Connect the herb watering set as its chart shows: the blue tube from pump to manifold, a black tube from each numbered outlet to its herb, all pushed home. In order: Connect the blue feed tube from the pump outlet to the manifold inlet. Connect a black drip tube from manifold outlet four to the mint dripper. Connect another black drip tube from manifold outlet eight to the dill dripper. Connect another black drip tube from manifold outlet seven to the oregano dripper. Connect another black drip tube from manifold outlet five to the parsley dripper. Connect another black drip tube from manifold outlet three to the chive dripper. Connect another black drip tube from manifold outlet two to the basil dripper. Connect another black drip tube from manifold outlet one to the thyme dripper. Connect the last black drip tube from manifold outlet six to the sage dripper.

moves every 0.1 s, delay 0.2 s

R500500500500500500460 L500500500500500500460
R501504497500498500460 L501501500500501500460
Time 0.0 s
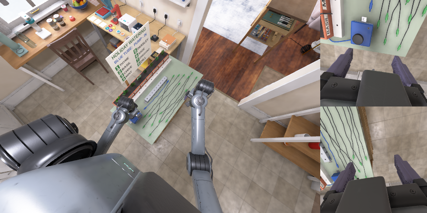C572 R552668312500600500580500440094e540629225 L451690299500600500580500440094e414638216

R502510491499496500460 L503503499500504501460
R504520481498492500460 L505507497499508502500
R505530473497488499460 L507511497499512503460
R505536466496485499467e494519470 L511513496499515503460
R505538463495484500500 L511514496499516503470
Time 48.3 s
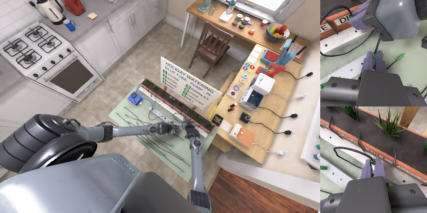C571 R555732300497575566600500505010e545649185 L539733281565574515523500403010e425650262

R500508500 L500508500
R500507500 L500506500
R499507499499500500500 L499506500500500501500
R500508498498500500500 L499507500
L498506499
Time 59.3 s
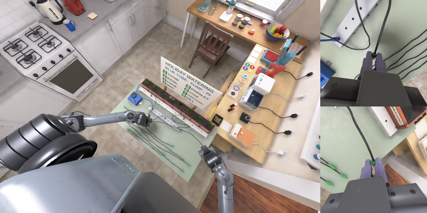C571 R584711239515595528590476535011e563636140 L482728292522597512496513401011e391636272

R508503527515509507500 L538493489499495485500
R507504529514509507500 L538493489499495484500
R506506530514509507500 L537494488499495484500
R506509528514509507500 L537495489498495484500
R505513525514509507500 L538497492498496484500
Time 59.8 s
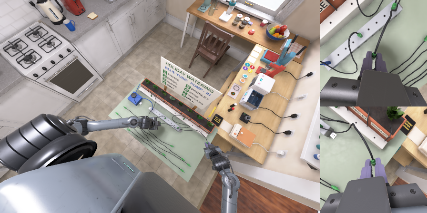C571 R589711251509586550598483513011e558639144 L504724286548587513510510401011e396640265

R505517523514509507500 L538500497499496484500
R504521521514508506500 L536505502499495485500
R504524519513508506500 L533510506499495487500
R503525518510506505500 L528514507499497491500
R503523517506504503500 L522515506499498494500
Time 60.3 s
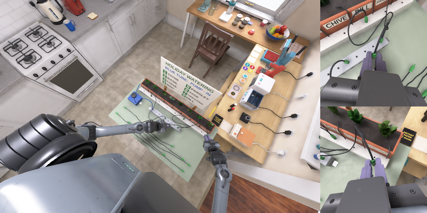C571 R592722265508569572600496492011e552645154 L526726284571568517521502402011e408646260

R502518513 L514513503
R501513508501501500500 L507510501
hold
R499502501 L500501500
hold
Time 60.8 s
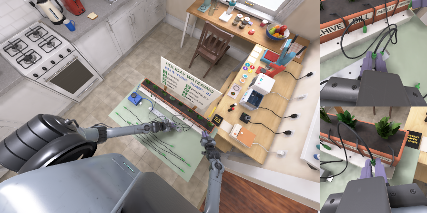C571 R593730271509565575599500488011e552647163 L533731286575564517523500403011e417648260

hold
hold
R500506499 L500507500
R500512499 L500513500
R500512500 L500512500
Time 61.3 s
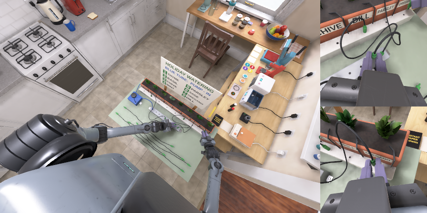C571 R593731271509565575599500488011e552647164 L533732286574564517523500403011e417649260

R500509500 L500509500
R500508500 L500508500
R500507499 L500507500
R500507499499500500500 L499506500
R499507499498500501500 L498506499500500501500
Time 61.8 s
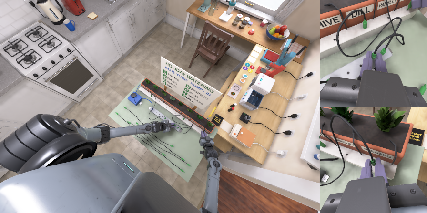C571 R593736271509565575599500488011e553648167 L533738286574565517523500403011e420649260

R499506498 L498506499
hold
L498505499
hold
L498506499499500502500
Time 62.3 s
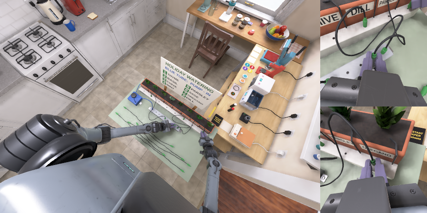C571 R593738271509565575599500488011e553648168 L533739286575564518523500403011e421649259

R498506497498500500500 L497508498
R497509496 L496510498499500503500
R496512495497500501500 L495512497
R496515494496500501500 L494515496499500504500
R494518492495500501500 L492517495499500506500
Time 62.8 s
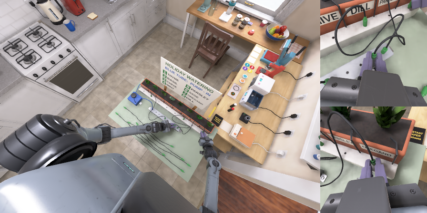C571 R593738271509565575599500488011e553648168 L533739286575564517523500403011e421649259

R493520490494500501500 L490520495498501507500
R493520490493501502500 L489520494
hold
hold
hold
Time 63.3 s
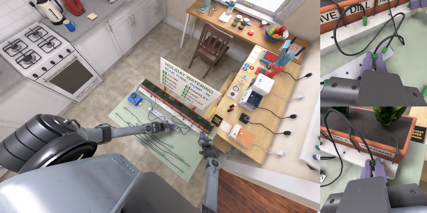C571 R589739275508566575599500489011e550648172 L529741289574565518523500403011e418649261

R493518489 L490517494
R492519489 L489518494
L489518494498500507500
R493517490 L490517495498500506500
R497509494496500501500 L495509497499500503500
R500502499499500501500 L500502500500500501500
R501500500 L501500500500500500500
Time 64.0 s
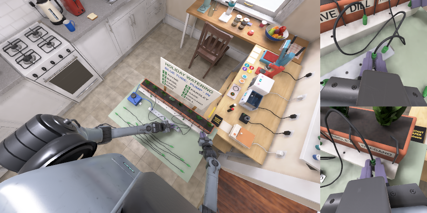C571 R589739275508566575599500489011e550648172 L529741289575564518523500403011e418650261

R501499500499500500500
hold
hold
hold
hold
